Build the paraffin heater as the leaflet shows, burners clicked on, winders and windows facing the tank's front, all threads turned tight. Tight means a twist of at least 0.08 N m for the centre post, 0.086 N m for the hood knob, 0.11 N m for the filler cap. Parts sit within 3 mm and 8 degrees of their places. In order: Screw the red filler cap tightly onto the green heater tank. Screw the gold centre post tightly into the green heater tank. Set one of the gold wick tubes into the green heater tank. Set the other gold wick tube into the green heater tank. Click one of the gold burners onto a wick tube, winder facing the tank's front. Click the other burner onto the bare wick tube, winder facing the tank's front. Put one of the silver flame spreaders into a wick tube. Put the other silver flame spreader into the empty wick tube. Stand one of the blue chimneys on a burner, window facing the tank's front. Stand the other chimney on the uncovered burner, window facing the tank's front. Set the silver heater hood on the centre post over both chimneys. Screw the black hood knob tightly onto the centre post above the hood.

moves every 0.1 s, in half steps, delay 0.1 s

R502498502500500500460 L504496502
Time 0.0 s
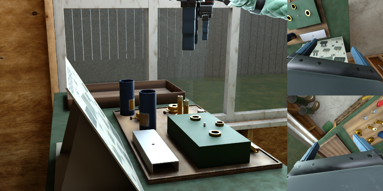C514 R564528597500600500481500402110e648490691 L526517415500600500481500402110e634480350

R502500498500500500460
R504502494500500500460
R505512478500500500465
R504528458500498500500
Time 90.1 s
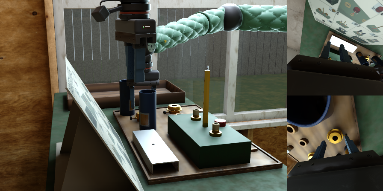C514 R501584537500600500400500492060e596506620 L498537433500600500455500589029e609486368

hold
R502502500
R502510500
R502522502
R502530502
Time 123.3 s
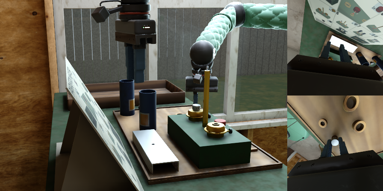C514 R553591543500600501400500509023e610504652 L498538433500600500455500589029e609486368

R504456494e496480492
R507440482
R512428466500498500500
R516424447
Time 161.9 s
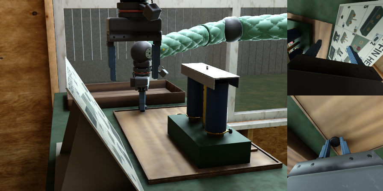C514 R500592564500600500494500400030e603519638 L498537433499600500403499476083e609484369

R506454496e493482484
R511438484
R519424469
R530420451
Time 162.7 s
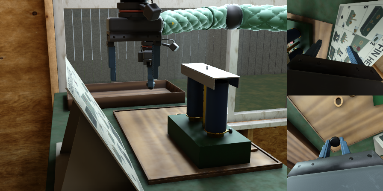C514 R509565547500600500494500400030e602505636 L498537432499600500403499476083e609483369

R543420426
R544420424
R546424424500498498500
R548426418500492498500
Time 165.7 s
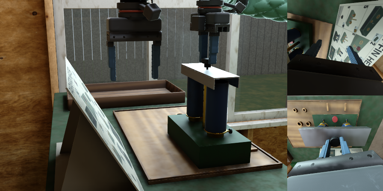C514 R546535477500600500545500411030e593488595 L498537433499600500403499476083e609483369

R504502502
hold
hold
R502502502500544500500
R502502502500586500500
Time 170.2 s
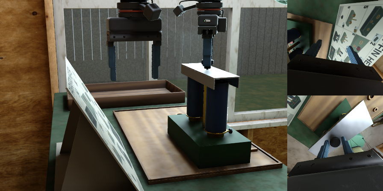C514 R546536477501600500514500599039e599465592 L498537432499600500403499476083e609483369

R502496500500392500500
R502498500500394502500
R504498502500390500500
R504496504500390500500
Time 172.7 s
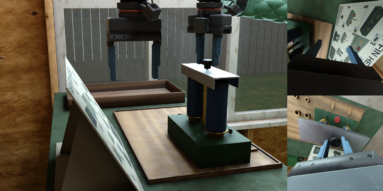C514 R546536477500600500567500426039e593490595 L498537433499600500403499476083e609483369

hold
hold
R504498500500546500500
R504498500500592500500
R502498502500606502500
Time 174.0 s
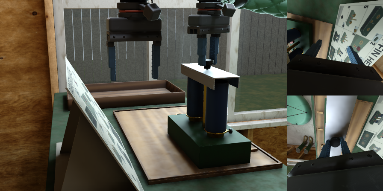C514 R546536477500600500419500442030e594482594 L498537433499600500403499476083e609483369

R502500502500606500500
R504500502500608500500
R504500502500608500500
R504500502500610500500
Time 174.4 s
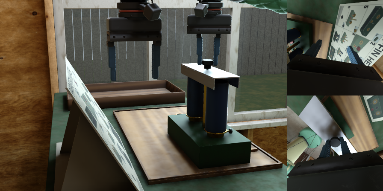C514 R546536477500600500404500530030e595476594 L498537433499600500403499476083e609483369

R504500502502606500500
R504500502500606500500
R504500502500610500500e505480478
R504500502500610500500
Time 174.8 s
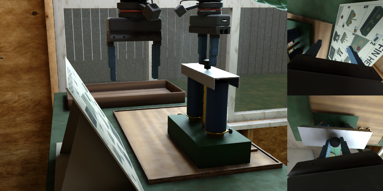C514 R546536477500600500457500590030e597470593 L498537433499600500403499476083e609483369

R504500502500608500500
R504500502500610500500
R504500502500608500500
R504500502500608500500
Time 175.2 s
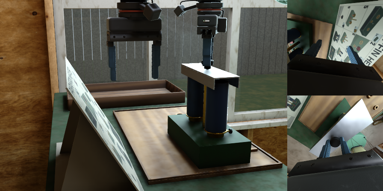C514 R546536477500600500538500592030e600463591 L498537432499600500403499476083e609483369

R504500502500606500500
R504500502500608500500e510472466
R504500502500604500500
R504500500500586500500
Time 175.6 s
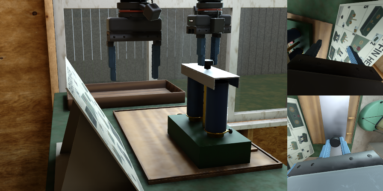C514 R546536477500600500594500534030e603454588 L498537433499600500403499476083e609483369

R504500500500568500510
R504500502500538500509
hold
R502496502
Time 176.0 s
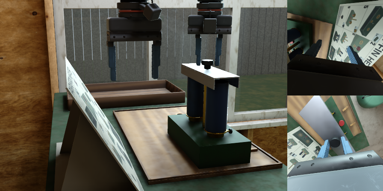C514 R546537477500600500599500485040e606448585 L498537433499600500403499476083e608483369

R502494502500492500500
R504494502500454500500
R504496500500412500500
R504498502500394500500
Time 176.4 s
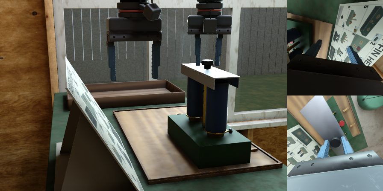C514 R546536477500600500600500499039e605450586 L498537432499600500403499476083e609483369

R502498502500394500500
R502498502500394500500
R504496502500390500500
R504496500500394500500
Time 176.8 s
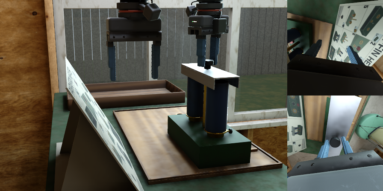C514 R546537477500600500569500572039e601459590 L498537433499600500403499476083e609483369

R504498500500392500500
R504498502500392500500
R502498502500390500500
R502496502500394500500e486540491
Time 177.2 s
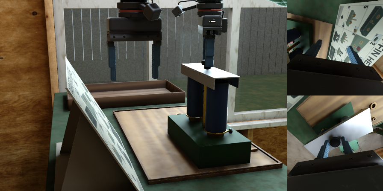C514 R546537477500600500494500600039e598468592 L498537432499600500403499476083e609483369

R504496502500394500500
R504496502500392500500
R504498500500390500500
R502496502500390500500
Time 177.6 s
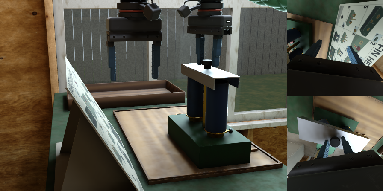C514 R546536477500600501423500564039e596474593 L498537433499600500403499476083e609483369

R502498502500392500500
R502496502500392500500
R504496500500392500500e493530488
R504496502500394500500
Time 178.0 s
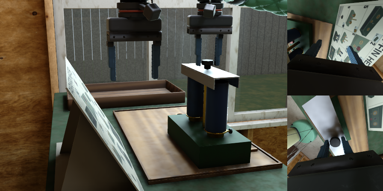C514 R546536477500600501401500486039e594480594 L498537433499600500403499476083e609483369

R504496502500392500500
R502498502500390500500
R502498502500394500500
R502496502500390500500
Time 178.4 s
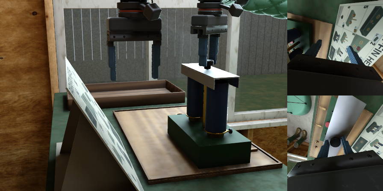C514 R546536477499600500435500424039e594484595 L498537432499600500403499476083e609483369

R502496502500392500500
R504498500500392500500
R504496500500394500500
R504496502502414500500e497514486
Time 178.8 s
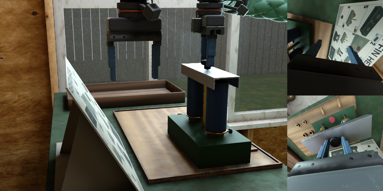C514 R546536477500600499522500402039e593489595 L498537433499600500403499476083e609483369

R502498502502434500500
R502496502500462500500
hold
hold
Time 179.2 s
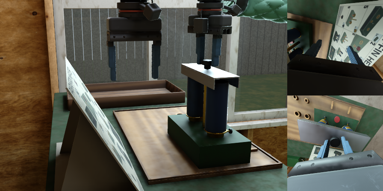C514 R546536477500600500566500425039e592490595 L498537432499600500403499476083e609483369

R504498500500500500481
hold
hold
hold
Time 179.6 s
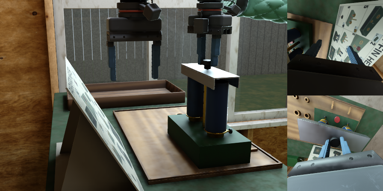C514 R546536477500600500567500426031e592490595 L498537433499600500403499476083e609483369

hold
hold
R502496502500546500500
R502498502500592500500
R504498502500606502500
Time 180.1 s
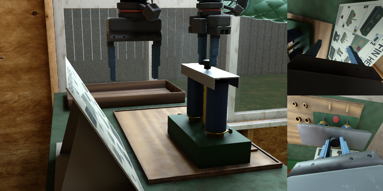C514 R546536477500600500556500417030e593490595 L498537433499600500403499476083e609483369

R504498502500608502500
R502498502500610500500
R502498502500606500500e501488484
R504498502500606500500
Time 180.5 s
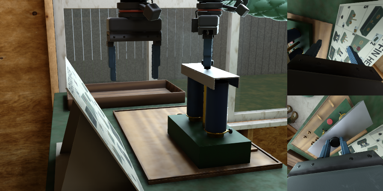C514 R546536477500600500467500406030e593487595 L498537432499600500403499476083e609483369

R504498502500608500500
R504498502500610500500
R504498502500606500500
R504498502500608500500
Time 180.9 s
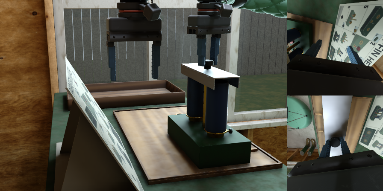C514 R546536477500600500409500459030e594482595 L498537433499600500403499476083e609483369

R504498502500610500500
R504498502500610500500e501484478
R504498502500608500500
R504498502500610500500
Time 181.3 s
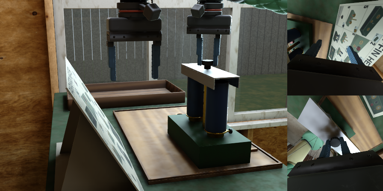C514 R546537477500600500408500540030e595477594 L498537433499600500403499476083e609483369

R504498502500610500500
R504498502500608500500
R504498502500606500500e503484478
R504498502500608500500
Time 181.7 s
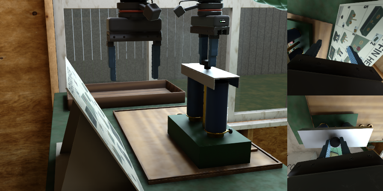C514 R546537477500600500467500595030e597471593 L498537433499600500403499476083e609483369

R504498502500608500500
R504498502500610500500
R504498502500608500500e507478474
R504498502500608500500
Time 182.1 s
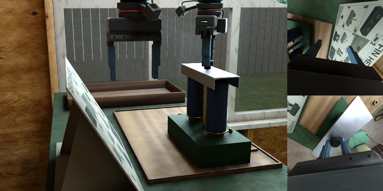C514 R546537477500600500547500588030e599464592 L498537432499600500403499476083e609483369

R504498502500608500500
R504498502500608500500
R504498502500604500500
R502498502500590500500
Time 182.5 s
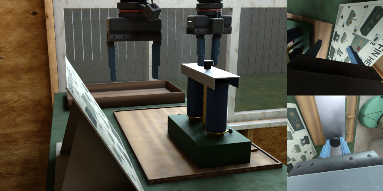C514 R546537477500600500597500526030e603456589 L498537433499600500403499476083e609483369

R502498502500566500510
R504498502500536500500
hold
R502498502500502500500
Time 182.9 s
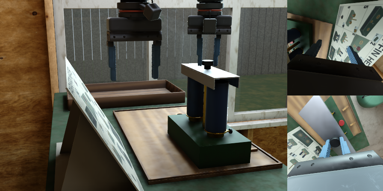C514 R546537477500600500599500485030e605450586 L498537432499600500403499476083e609483369

hold
hold
R504496502500492500500
R504496502500454500500
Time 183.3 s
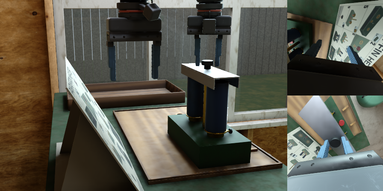C514 R546537477500600500599500485040e605450586 L498537433499600500403499476083e609483369

R504498502500412500500
R502498502500394500500
R502498502500392500500
R502496502500392500500
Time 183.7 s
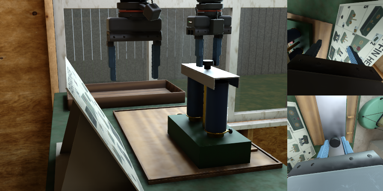C514 R546537477500600500588500547040e602457589 L498537433499600500403499476083e609483369

R504496500500392500500e480548495
R504496500500394500500
R504496502500390500500
R502498502498392500500
